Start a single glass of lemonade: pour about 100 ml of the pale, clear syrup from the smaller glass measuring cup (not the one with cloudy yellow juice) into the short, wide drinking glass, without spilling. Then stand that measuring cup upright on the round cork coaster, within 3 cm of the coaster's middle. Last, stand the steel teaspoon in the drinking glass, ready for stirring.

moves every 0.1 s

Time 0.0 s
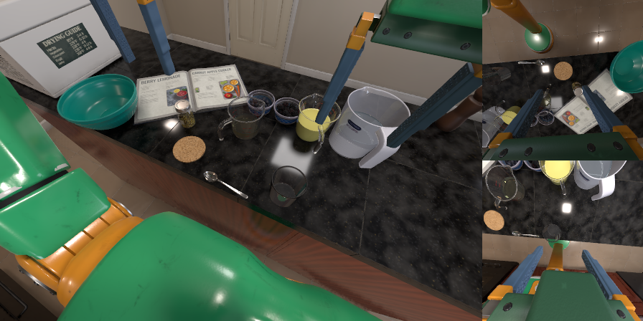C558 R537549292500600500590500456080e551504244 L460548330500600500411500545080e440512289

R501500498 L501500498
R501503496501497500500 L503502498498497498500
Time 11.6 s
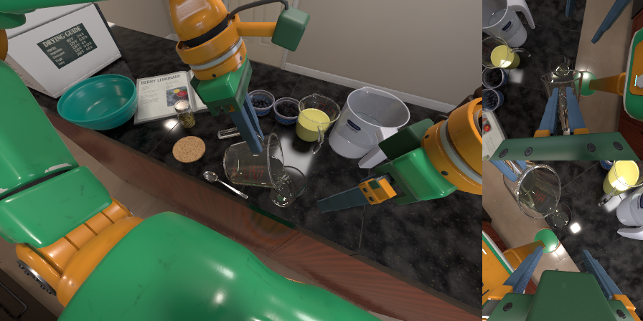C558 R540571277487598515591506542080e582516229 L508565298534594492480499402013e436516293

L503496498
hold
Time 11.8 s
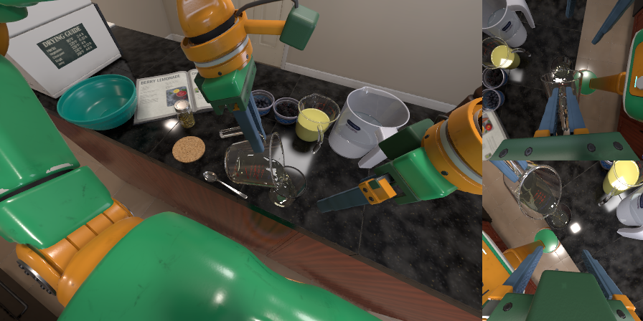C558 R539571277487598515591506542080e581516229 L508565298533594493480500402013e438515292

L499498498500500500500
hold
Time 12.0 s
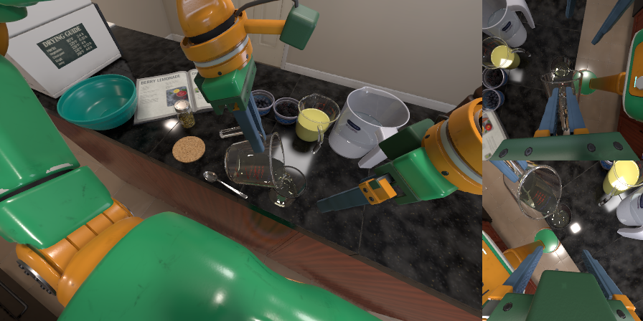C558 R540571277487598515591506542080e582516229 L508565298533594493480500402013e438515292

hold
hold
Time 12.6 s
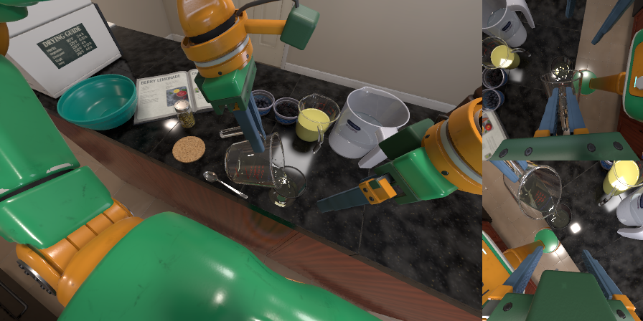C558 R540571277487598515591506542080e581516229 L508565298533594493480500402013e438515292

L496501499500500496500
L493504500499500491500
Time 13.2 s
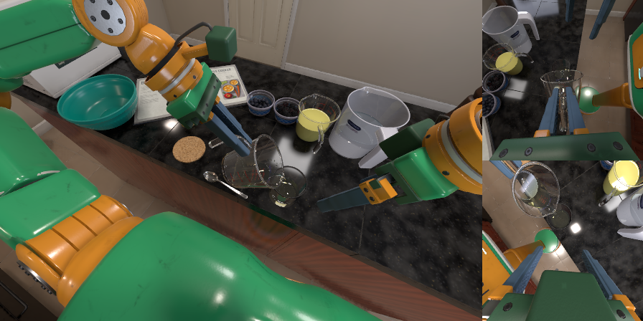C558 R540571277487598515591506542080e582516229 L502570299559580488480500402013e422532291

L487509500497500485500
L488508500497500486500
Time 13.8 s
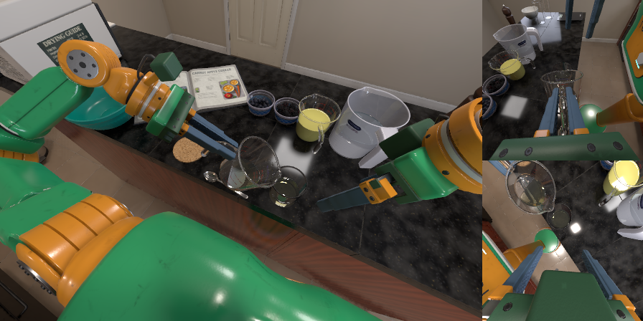C558 R540571277487598515591506542080e582516229 L497574300575564485480500402013e413556284

L500499498
hold
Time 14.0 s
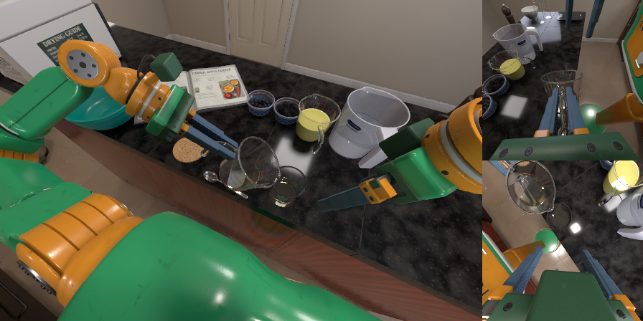C558 R540571277487598515591506542080e582516229 L497574300575565485480500402013e413556284

hold
hold
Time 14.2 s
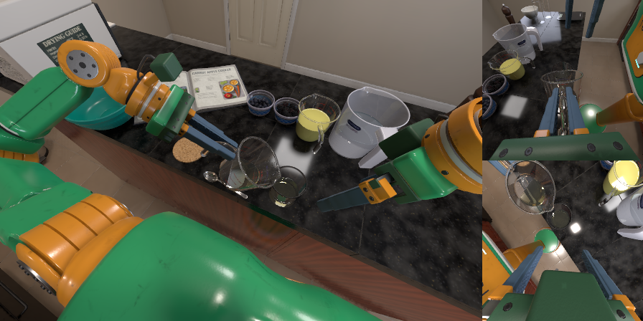C558 R540571277487598515591506542080e582516229 L497574300575565484480500402013e413556284

hold
L497500498499500496500
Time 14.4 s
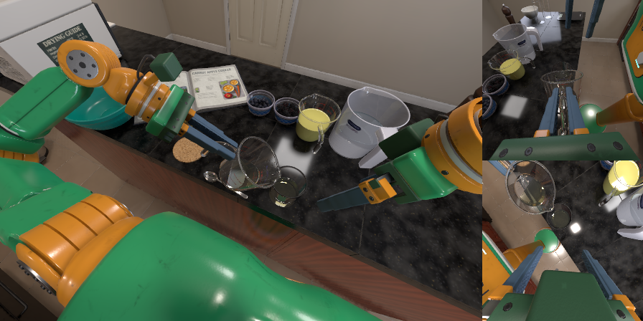C558 R540571277487598515591506542080e582516229 L496574300575564484480500402013e413556284

L494502499499500491500
L490504500498500487500
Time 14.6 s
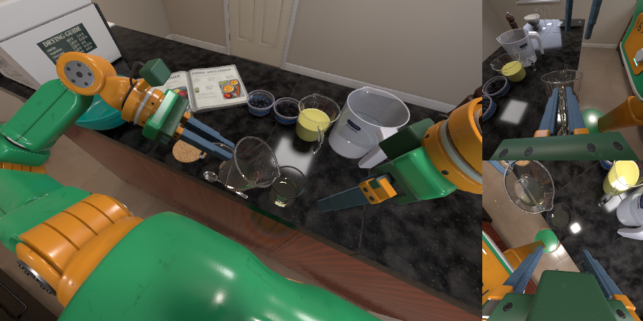C558 R540571277487598515591506542080e582516229 L495575301580557484480500402013e412562281

L487505501497500485500
L485506501496500484500
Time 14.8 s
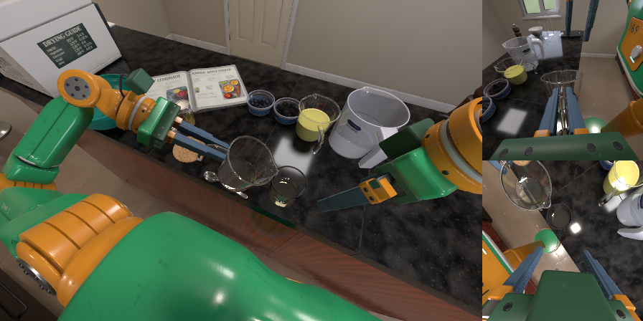C558 R540571277487598515591506542080e582516229 L492576302587546482480500402013e412570276

L485506501496500483500e504526478
L483506503497498484500e505522478
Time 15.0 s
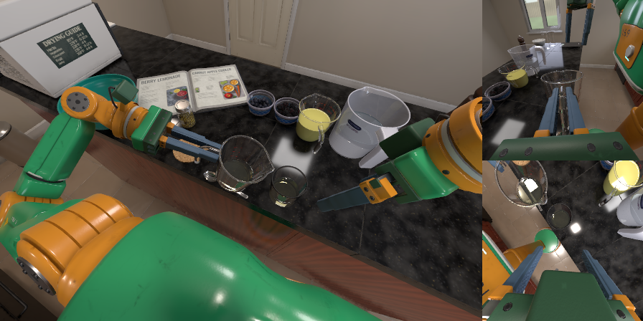C558 R540571277487598515591506542080e582516229 L488578302592534481480499402013e413576271

L480506506498495485500e507521479
L477505509499491487500e508518478
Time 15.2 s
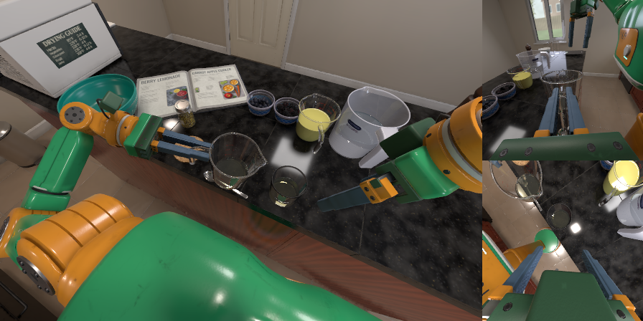C558 R540571277487598515591506542080e582516229 L483579305596523486486500401013e415580266

L475504512499487489500e507514479
L474503514500485492500e506509481
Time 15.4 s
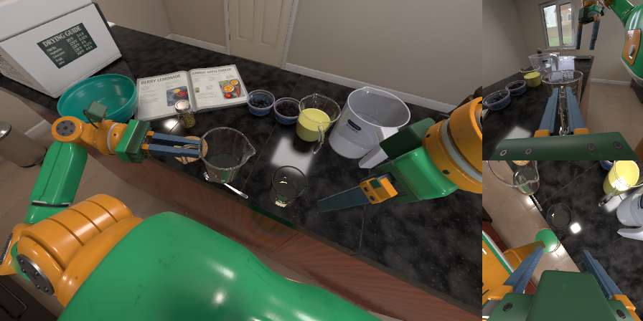C558 R540571277487598515591506542080e582516229 L477580308599516497497500400013e417584261

L475502515500484495500e504506484
L476501516500483497500
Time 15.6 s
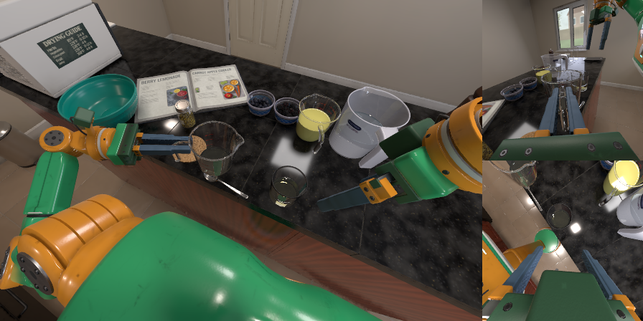C558 R540571277487598515591506542080e582516229 L472581312599514510510500401013e418585257

L476501516501483498500
L475500516501483497500
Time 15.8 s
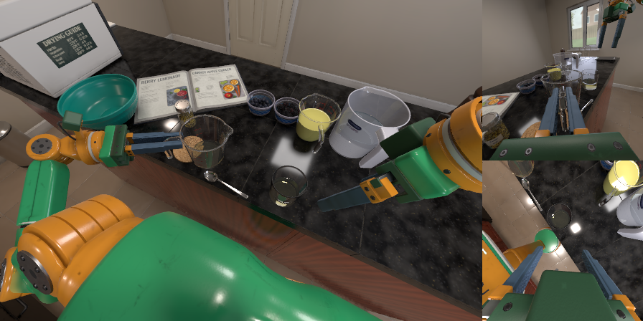C558 R540571277487598515591506542080e582516229 L466581316596513523523501403013e418586254

L475500516501483497500
L475501516500483497500
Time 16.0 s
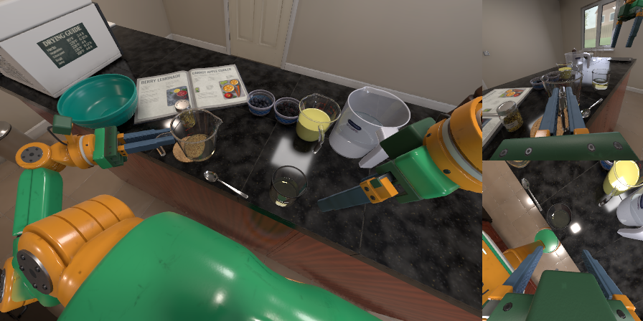C558 R540571277487598515591506542080e582516229 L460582320593511536536501407013e419587251

L475504515501484497500
L479513512502486496500
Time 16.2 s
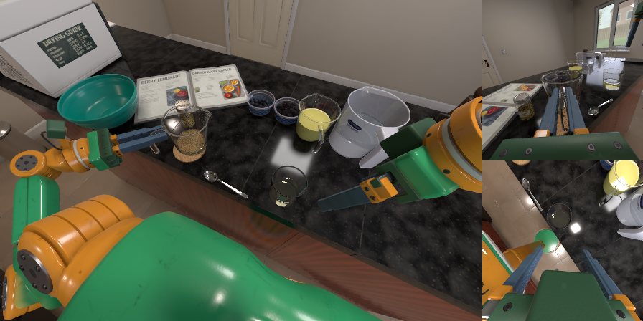C558 R540571277487598515591506542080e582516229 L455584324588509547547501412013e421588249

L484522509502490496500
L490522505501494497500
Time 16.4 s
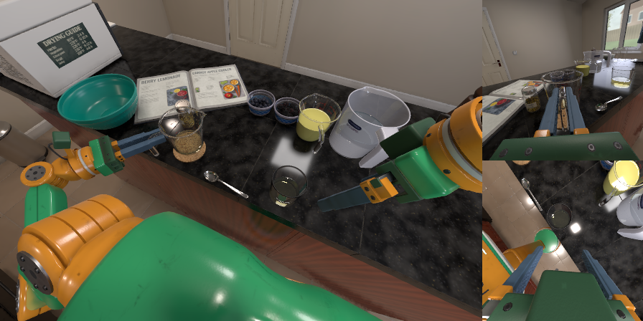C558 R540571277487598515591506542080e582516230 L452589326585506553553500415013e423590248

L494518502501496498500
L498510500
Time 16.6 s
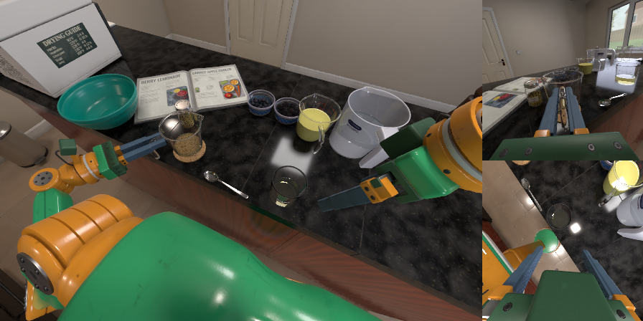C558 R540571277487598515591506542080e582516229 L450593326583505555555500417013e425591248

hold
hold
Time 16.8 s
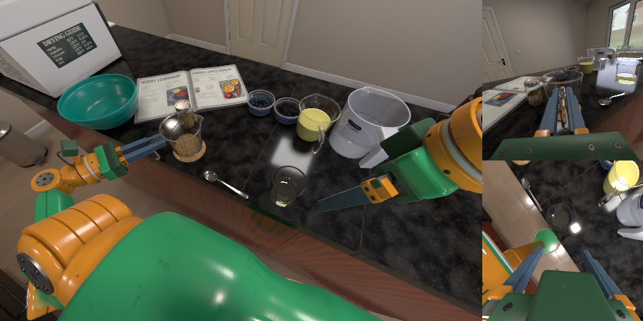C558 R540571277487598515591506542080e582516229 L450594326583506555555500416013e425592248

hold
L501498498501500498500
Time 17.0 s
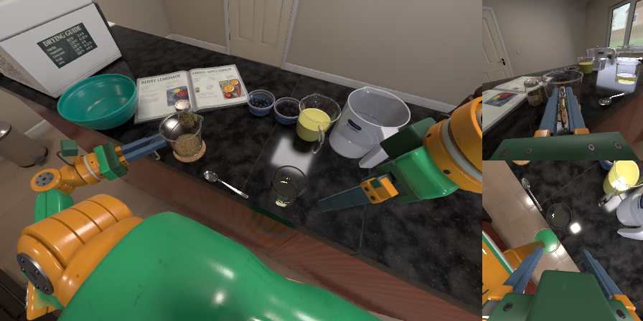C558 R540571277487598515591506542080e582516229 L450594326583506555555500416013e425592248

hold
L501499498
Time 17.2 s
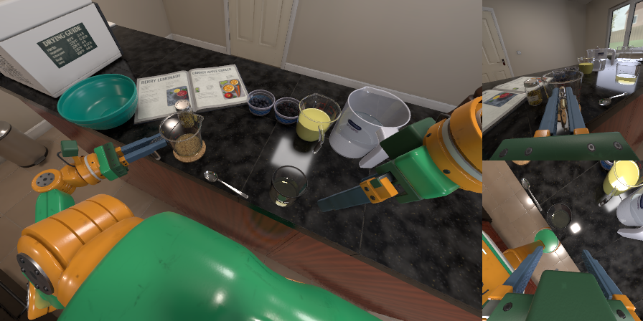C558 R540571277487598515591506542080e582516229 L450594326583505555555500416013e425592248

L500501498502500499500
L500503498502500498500
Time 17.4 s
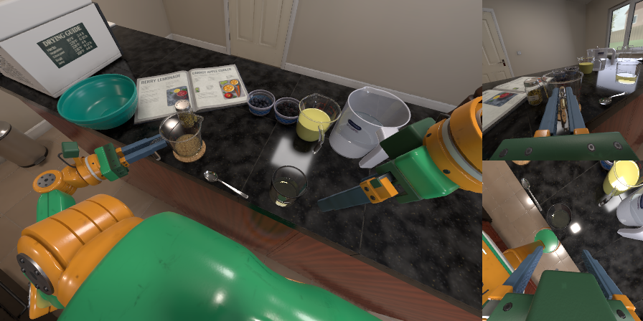C558 R540571277487598515591506542080e582516229 L450594326583504555555500416013e425592248

L501503498
L501504498
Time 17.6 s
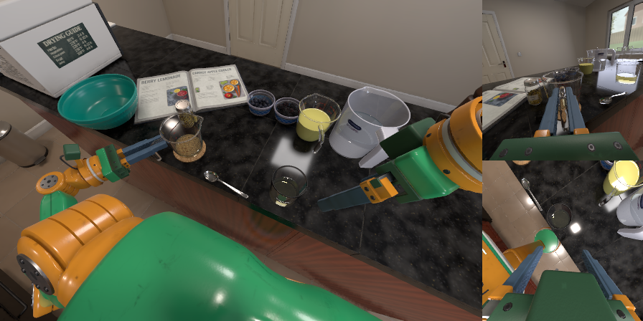C558 R540571277487598515591506542080e582516230 L450595327583502555555501417013e426593249

L501499499501500499500
L501498499499500500500
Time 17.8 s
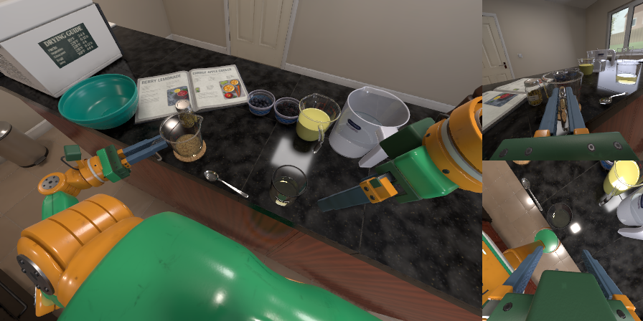C558 R540571277487598515591506542080e582516230 L450595327583502555555501417013e427593250

hold
L501499499
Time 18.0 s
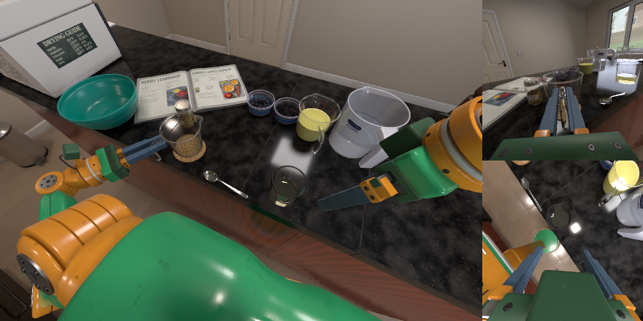C558 R540571277487598515591506542080e582516230 L450595326583503555555500417013e426593249

hold
hold
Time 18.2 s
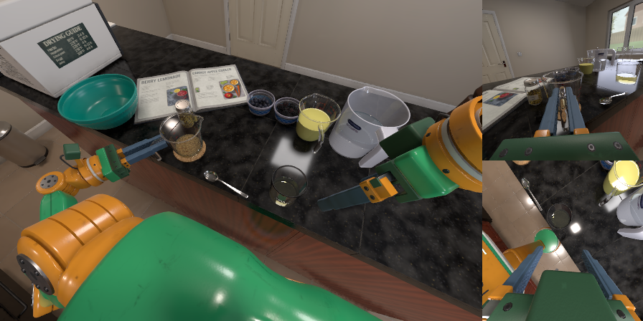C558 R540571277487598515591506542080e582516230 L450595327583503555555500417013e426593249

R499501499500499500490 L501499499500500500527
R490505504502494501500 L501500499499500501500
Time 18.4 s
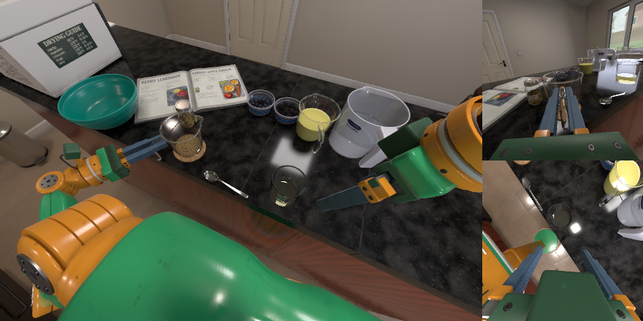C558 R539571278487598515590506543071e582516230 L450595327583504555555500417024e426593249

R479510509504488502473 L499499497500500500532
R468516513506482503500 L491494492
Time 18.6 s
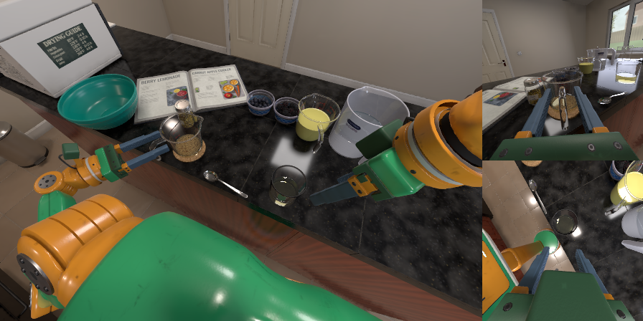C558 R533574281483597516585506553053e581516234 L449594326583504555555500417045e425592249

R461520517507478503488e489504527 L482486487500500500505
R457521518508478504500e485504530 L477474484
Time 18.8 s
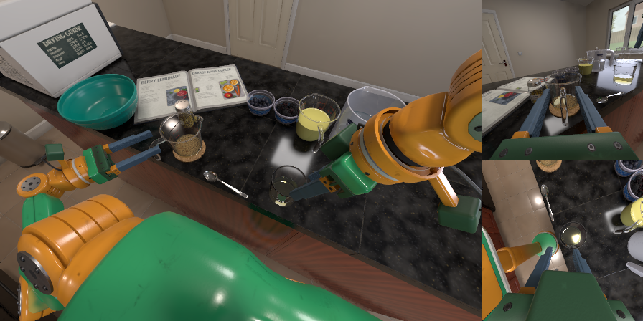C558 R524579285479596518574504567041e578517240 L445590323583504555556500417050e424591247

R456522518507480504492e482507532 L478465484
R457523517506483504500e478509532 L486466488
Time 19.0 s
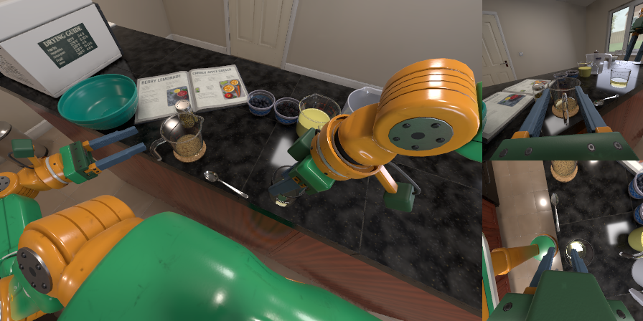C558 R515584289474595518564503577033e574518247 L440583320583505555555500417050e421587246

R459524516506485504497 L493473493
R468529513505489503500 L498484497
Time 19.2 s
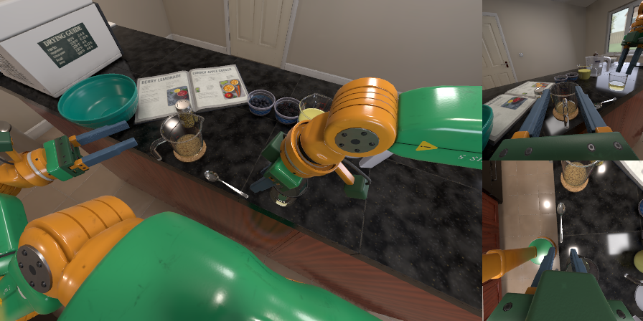C558 R507590292470594518556501583030e569521254 L439578319583505555555500417050e420585245

R478534510504493502500
R489531504 L502498499
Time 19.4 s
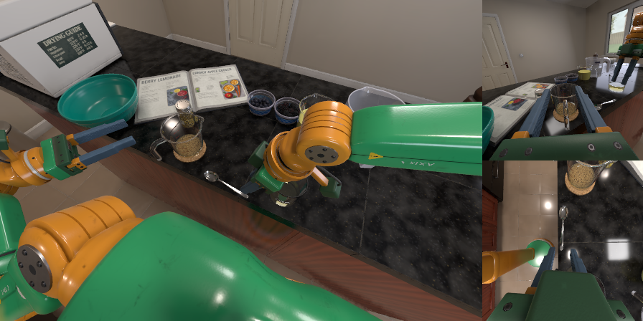C558 R503598294469593519552500585030e565524259 L439577319583504555555500417050e419584245

R497523500
R501512499501500501500
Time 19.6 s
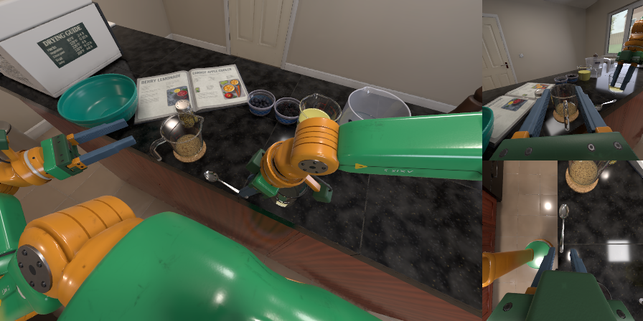C558 R502602294469593519552500585030e564526261 L439577319583504555555500417050e419584245

R501504498
hold
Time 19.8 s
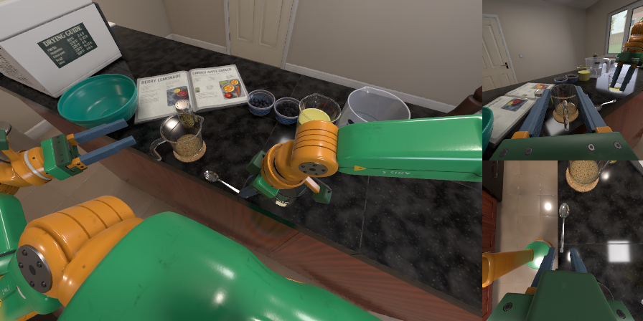C558 R502603294468593519552500585030e564527261 L439577319583504555555500417050e419584245

hold
hold
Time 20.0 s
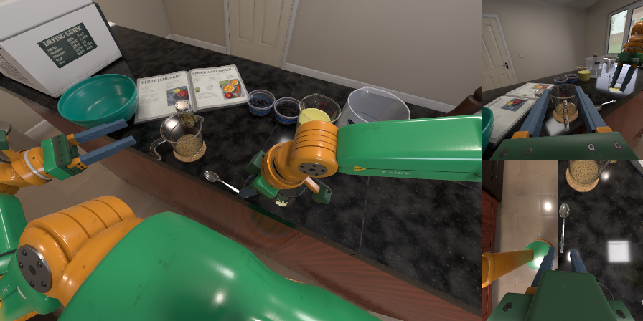C558 R502603294468593519552500585030e564527261 L439577319583504555555500417050e419584245

hold
hold
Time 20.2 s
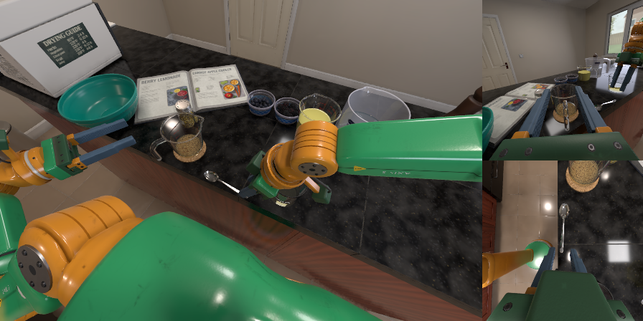C558 R502603294468593519552500585030e564527261 L439577319583504555555500416050e419584245

R501499500
hold
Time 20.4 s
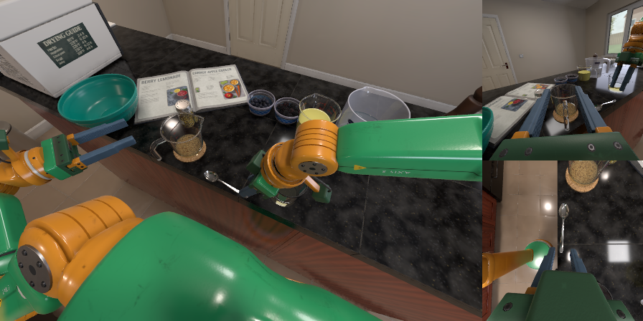C558 R502603295468593519552500585030e564527261 L439577319583504555555500417050e419584245

hold
hold
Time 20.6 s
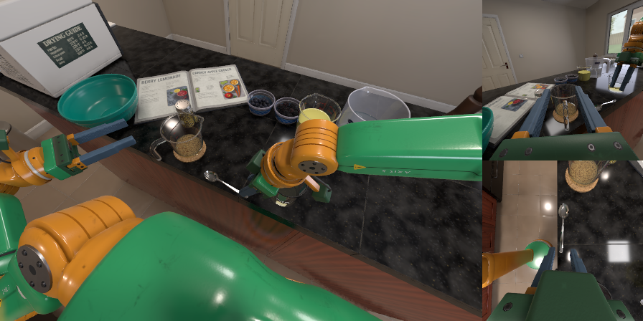C558 R502603295468593519552500585030e564527261 L439577319583504555555500417050e419584245

R500507499499499498497
R499515500497499496493
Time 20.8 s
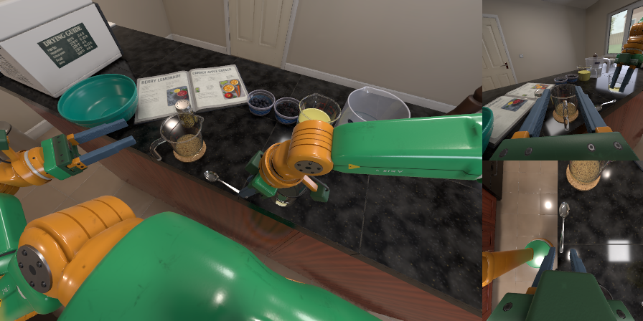C558 R502605295470594518551500586023e563528262 L439577319583504555555500417050e419584245

R498520501495499494500
R498521502495499493497
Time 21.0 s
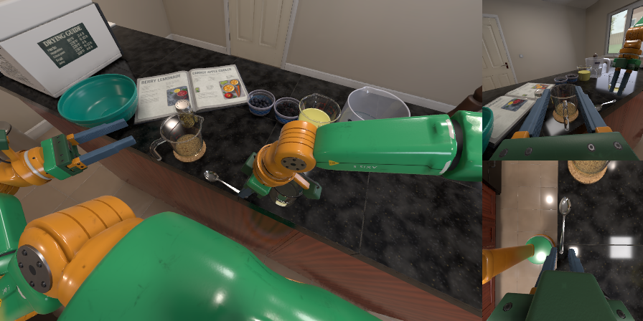C558 R501610295475596513551501586020e560530265 L439577319583504555555500417050e419584245

R498518501496499494500
R499513500497499496500
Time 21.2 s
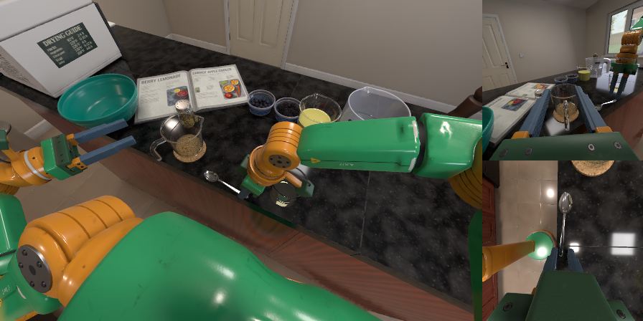C558 R501613296478597510550502587020e557533267 L439577319583504555555500417050e419584245

R500507499499500498500
hold
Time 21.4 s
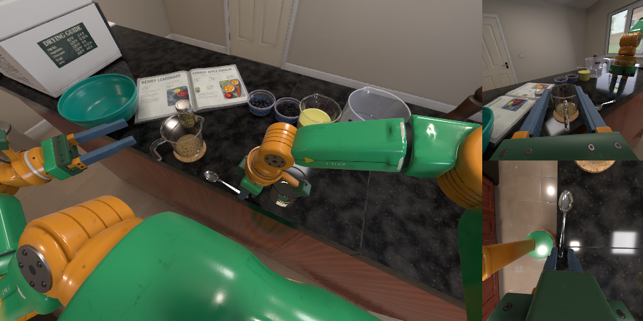C558 R501614296480597509550502587020e555534268 L439577319583504555555500417050e419584245

hold
R501499499500500500500
